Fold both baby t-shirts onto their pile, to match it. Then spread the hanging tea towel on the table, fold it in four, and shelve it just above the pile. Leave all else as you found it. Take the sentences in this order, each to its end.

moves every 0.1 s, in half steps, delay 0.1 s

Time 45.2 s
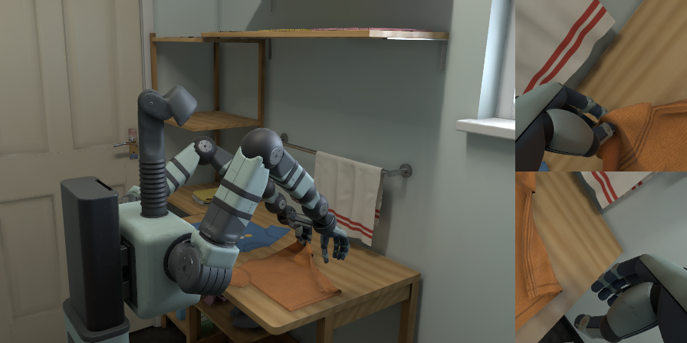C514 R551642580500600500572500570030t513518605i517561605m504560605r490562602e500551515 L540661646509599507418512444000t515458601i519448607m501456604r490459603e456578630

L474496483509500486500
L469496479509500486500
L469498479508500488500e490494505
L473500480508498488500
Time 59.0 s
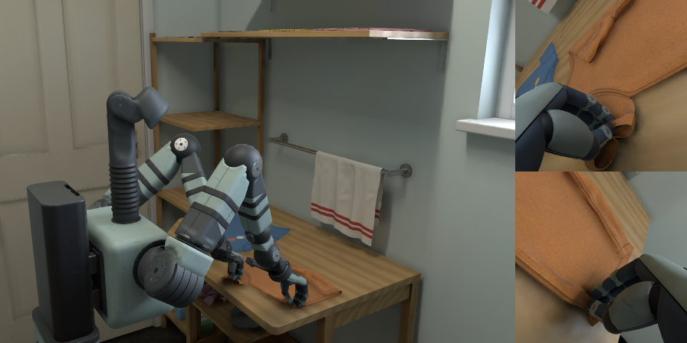C514 R524674571500600500583500556000t511537601i514548604m503546603r490546602e490563529 L483674604501600500450501413000t513459599i519452604m504453603r489453602e446571603

R502504501t506529481i500478489m501491496r500498500 Lt505476484i498521490r500502500
Ri498479489r500498500 L499504504
Rt506530481i498479489 Lt506475484r500501500
Rm500490496 Lm501509496r500501500
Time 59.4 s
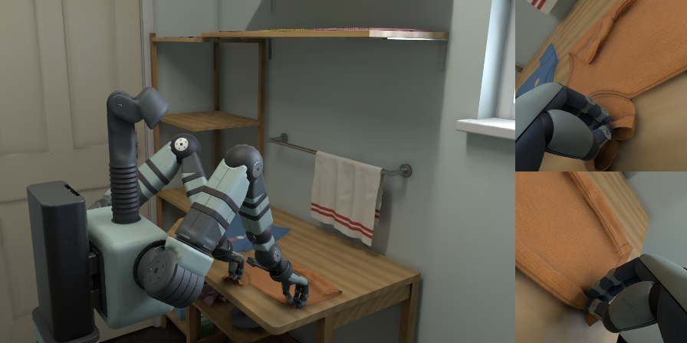C514 R524674571500600500583500556000t512538601i518546604m504546604r490543602e490563529 L484674604501600500450501413000t512459600i518452604m503454603r489455602e446571603

hold
Rt506530480i498478489m500490495r500499500 Li498522489
Rm500490495 Lt505475483r500501500
Rr500499500
Rt506531480i498477488m501489495r500499500
hold
Rr500499500 L498504499
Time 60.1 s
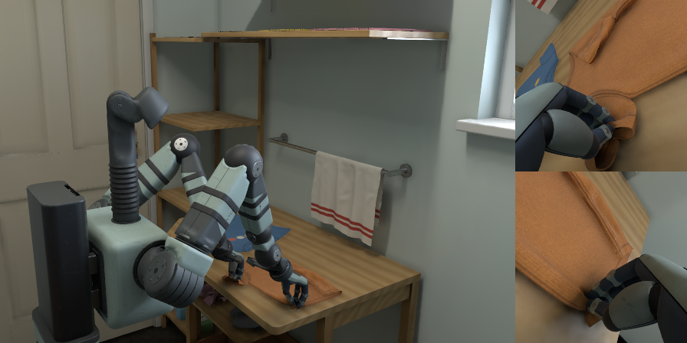C514 R524673572500600500583500556000t512538602i518545605m503545604r490541602e490563529 L484674604501600500450501413000t513459600i519452605m504454604r489457603e446571603

R500504500t506532479 L498500499499502502500
R500500500499500502500m499489494r500499500 L500494500497504503500
R500498500497500503500 L500488500497504503500
R500496500497500503500 L502482501497504501500t505474483
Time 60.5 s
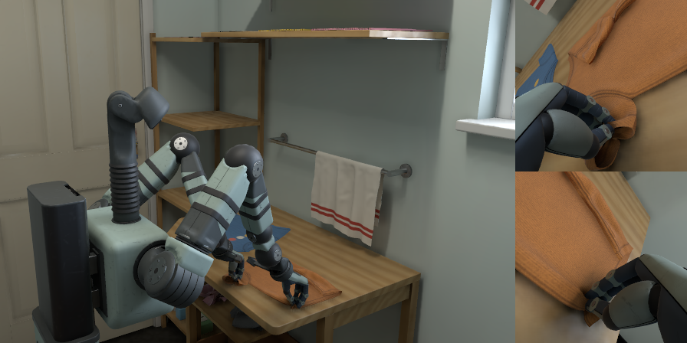C514 R525673572500600500583500556000t513538602i518545605m505545605r490540602e490563529 L484674604499600499449499414000t513459600i519452605m504454604r489457602e445570604

R498494499497500503500 L501480503497504501500
R499492497499500504500i498477487 L501480503495506502500m500510495
R500490500499500504500 L503478503495506502500t505474482r500501500
R502490501496500505500 L507478504495506502500i497523488
